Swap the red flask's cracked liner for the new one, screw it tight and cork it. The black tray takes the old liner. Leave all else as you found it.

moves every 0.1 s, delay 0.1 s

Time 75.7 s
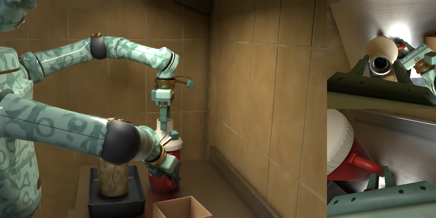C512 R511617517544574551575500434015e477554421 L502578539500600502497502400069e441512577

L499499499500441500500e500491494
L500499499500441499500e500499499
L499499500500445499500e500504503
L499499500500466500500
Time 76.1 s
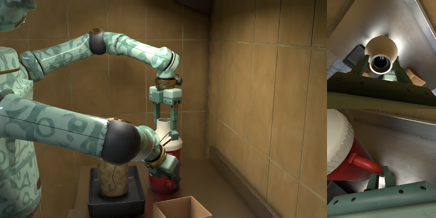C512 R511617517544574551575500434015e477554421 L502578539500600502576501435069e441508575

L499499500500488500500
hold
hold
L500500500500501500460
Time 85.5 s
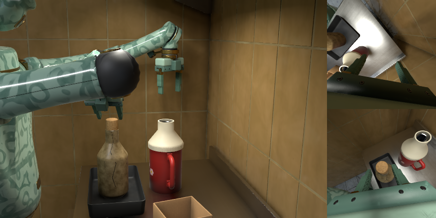C512 R459566520506576564600500490056e477518415 L506556585500600500572500569083e439528586

R500512511
R500509508
R500505504
R500501501501500500472
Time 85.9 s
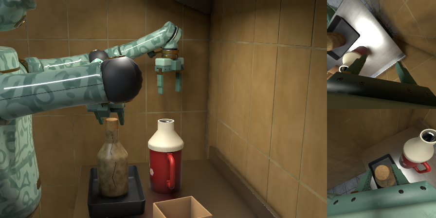C512 R460571525506576564600500490056e478522421 L506556585500600500572500569083e439528586

hold
hold
hold
R500498500
R500490500
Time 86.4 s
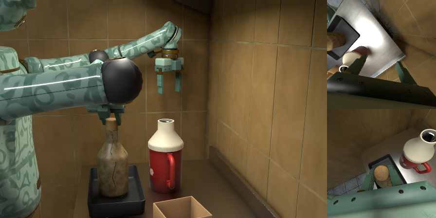C512 R460571525506576565600500490036e478523421 L506556585500600500572500569083e439528586

R500481500
R503477500500503500500
R508477502500506500500
R519484505500512500500
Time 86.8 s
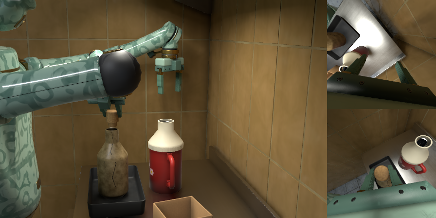C512 R461563525508576565599500487036e478519420 L506556585500600500572500569083e439528586

R529493508500519500500e496487513
R534498510500522499500
R534499509500522499500
R534499508500523500500
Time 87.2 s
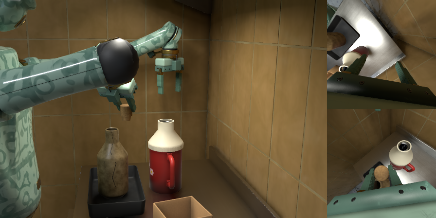C512 R474561528525576560592500461036e476514424 L506557585500600500572500569083e439528586

R534499508500523500500
R533499508500522499500
R530499507500520499500
R522500505500515499500
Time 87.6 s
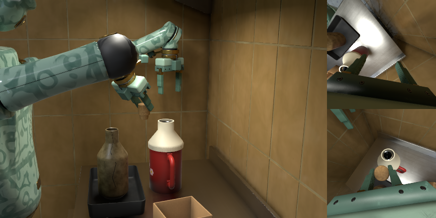C512 R490560532545576547572500431036e474511435 L506556585500600500572500569083e439528586

R513500503500509499500
R506499501500505499500
hold
R500500500
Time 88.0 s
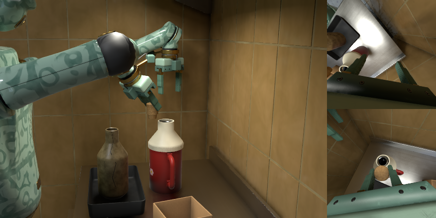C512 R494560533550576542565500424036e474511438 L506556585500600500572500569083e439528586

hold
hold
hold
R506500504
R513500510
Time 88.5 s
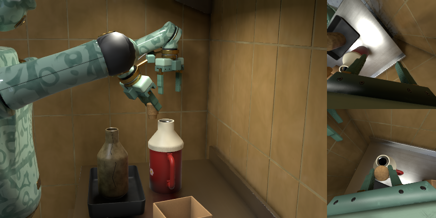C512 R494560533550576542565499424036e474511438 L506556585500600500572500569083e439528586

R517500514
R519500515
R517503513501500500500
R513506510
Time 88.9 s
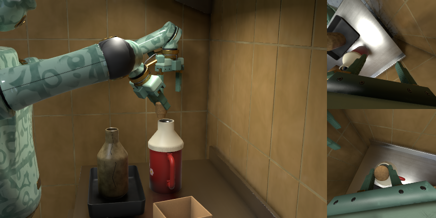C512 R502561539549576542565500424036e473513443 L506557585500600500572500569083e439528586

R507509505
R502509501
R499506500
hold
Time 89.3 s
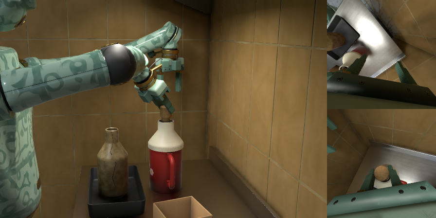C512 R505565541549576543565500424036e473517446 L506557585500600500572500569083e439528586

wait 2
R499500500
R500502500
R500503499
R499504499
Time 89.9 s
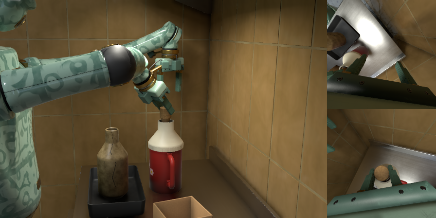C512 R505566541549576543565500424036e473518446 L506556585500600500572500569083e439528586

R499504500
R499505500
R500505500
R500505499
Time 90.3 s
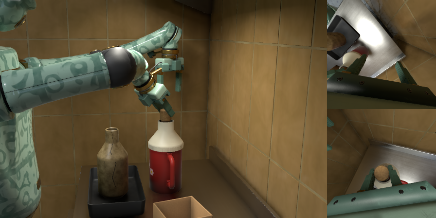C512 R504568541549576543565500424036e474519446 L506556585500600500572500569083e439528586

R499505499
R499505500
R499504500
R499504500
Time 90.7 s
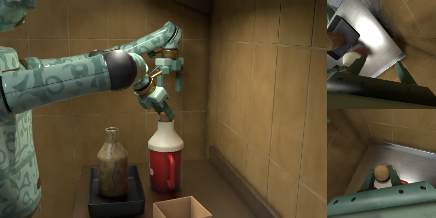C512 R505570541549576543565500424036e474520446 L506556585500600500572500569083e439528586

R500505500
R500500500
hold
hold
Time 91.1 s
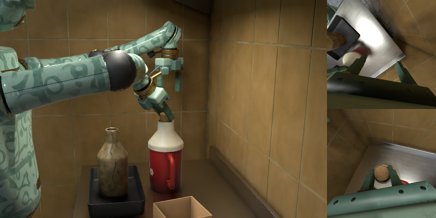C512 R504570541549576543565500424036e474520446 L506556585500600500572500569083e439528586

hold
hold
hold
R499500500500500500519
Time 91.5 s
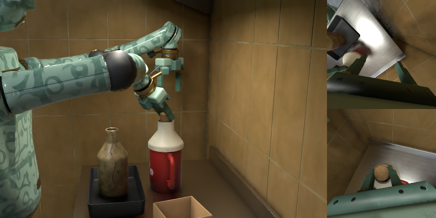C512 R504570541549576543565500424036e474520446 L506556585500600500572500569083e439528586

hold
R500499500
hold
hold
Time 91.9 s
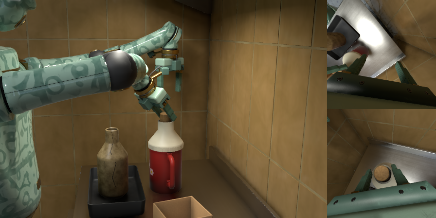C512 R505570541549576543565500424055e474520446 L506556585500600500572500569083e439528586

hold
R497496498
R492489493
R487480487499500500494
R482473479
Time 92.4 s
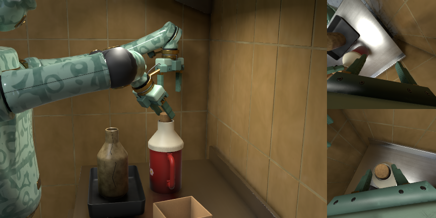C512 R502567539549576543565500424053e474519445 L506557585500600500572500569083e439528586

R482477471500499500500
R491497462501497500500
R500518459500496500500
R503533461500496500500
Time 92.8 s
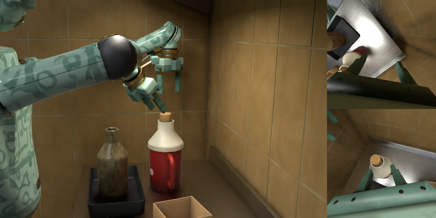C512 R497562526549575544568500426049e475512432 L506556585500600500572500569083e439528586

R503540467500496500500
R502543472500496500500
R501545475500496500500
R501547477501496500500
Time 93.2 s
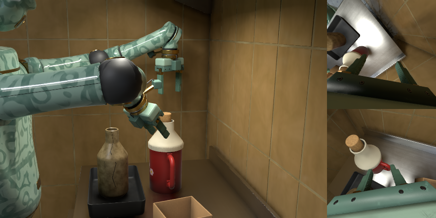C512 R498580512546575547572500431049e478522417 L506556585500600500572500569083e439528586

R503546482501496500500e500528482
R506540491500497499500
R508532500
R506520505
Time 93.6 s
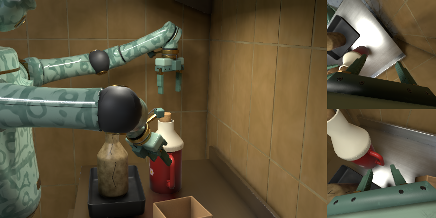C512 R500599506544575550575500434049e479535410 L506556585500600500572500569083e439528586

R504510504
R502503502
R500501501
hold
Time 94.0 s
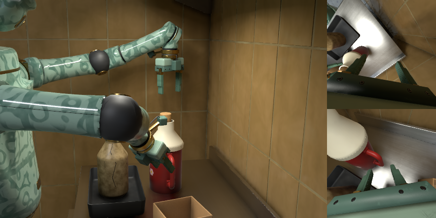C512 R502603508544575550575499434049e479539412 L506556585500600500572500569083e439528586

hold
R505507505501501500500
R510515509501502500484
R511518511500503500500
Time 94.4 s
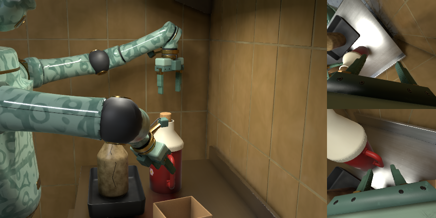C512 R504605509544574550575500434044e479541413 L506556585500600500572500569083e439528586

R511517511
R510516511500501500500
R509515510
R508513509e499507512
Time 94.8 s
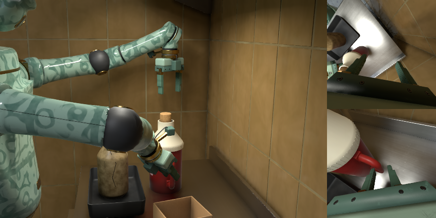C512 R509613514546575549573500432033e478547419 L506556585500600500572500569083e439528586

R506510507
hold
R500501500
hold
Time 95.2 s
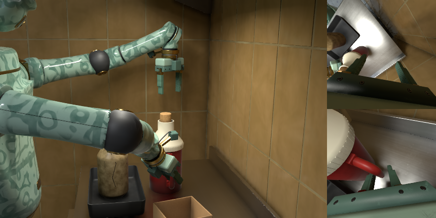C512 R511617517546574549573500432033e478549423 L506556585500600500572500569083e439528586

hold
R500500500500500500466
hold
hold
hold
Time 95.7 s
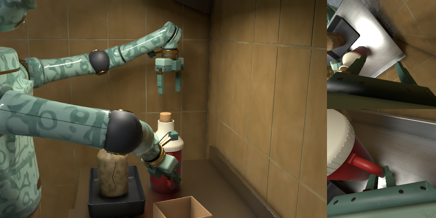C512 R511617517546574549573500432016e478549423 L506556585500600500572500569083e439528586

R501499499
R511498501
R522496502
R529496503
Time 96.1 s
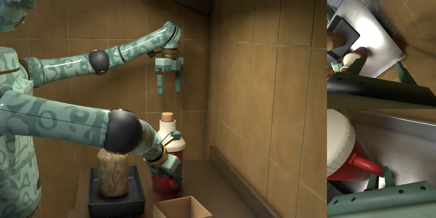C512 R514617517545575549573500432015e478549423 L506556585500600500572500569083e439528586

R531497503501500500500
R532497503
R532497503501500499500
R532497503
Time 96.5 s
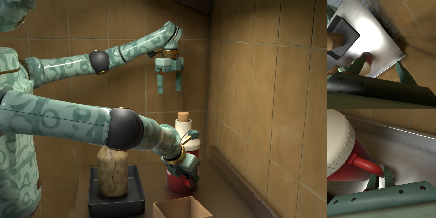C512 R529616519545575548574500433015e478549430 L506556585500600500572500569083e439528586

R530497503
R527499503502500499500
R522500502
R512500500501500500500
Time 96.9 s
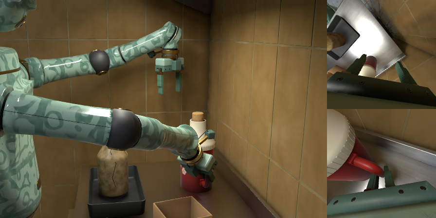C512 R541617520544575550574500433015e476552437 L506557585500600500572500569083e439528586

R504499500
hold
R500499500
R500500500500501500525
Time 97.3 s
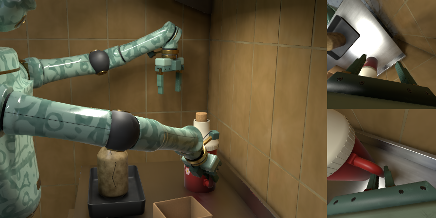C512 R542617520544575550575500433015e475553438 L506556585500600500572500569083e439528586

hold
hold
hold
R500499500
hold
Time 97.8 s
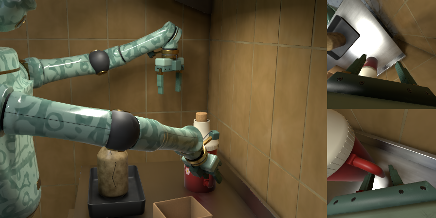C512 R542617520545575550574500433040e475553438 L506557585500600500572500569083e439528586

R499498499
R495492495e504489490
R490484490
R486478485
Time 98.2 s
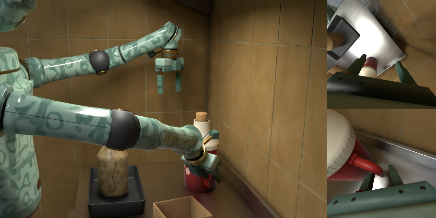C512 R541616519545574550574500433040e476551436 L506557585500600500572500569083e439528586

R485474483500500500540
R485470483500499500540
R485467484500499500530
R485464485
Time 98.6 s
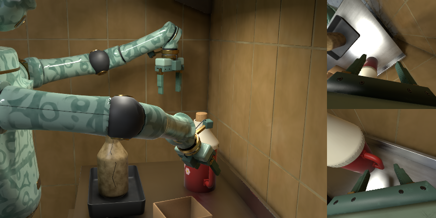C512 R535605512545574550574500433080e479541424 L506557585500600500572500569083e439528586

R486464487
R490473490
R494483494
R497492497
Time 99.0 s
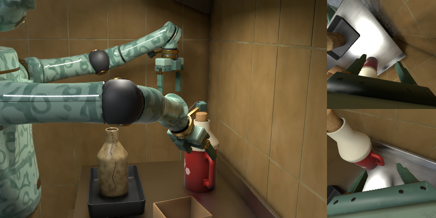C512 R530590506545574550574500433082e479531414 L506556585500600500572500569083e439528586

hold
hold
hold
hold
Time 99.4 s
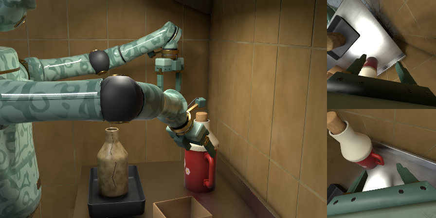C512 R530589506545574550574500433082e479530413 L506557585500600500572500569083e439528586

hold
hold
hold
hold
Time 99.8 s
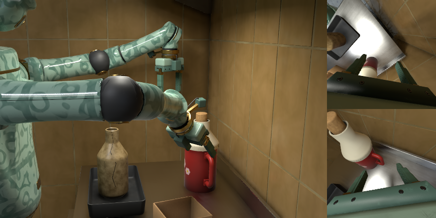C512 R530589506545574550574500433082e479530413 L506556585500600500572500569083e439528586

hold
hold
hold
hold
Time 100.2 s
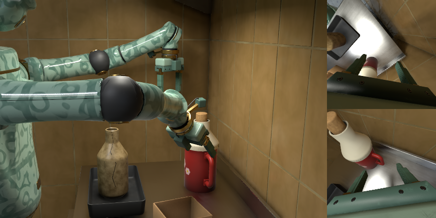C512 R530589506545574550574500433082e479530413 L506556585500600500572500569083e439528586

done
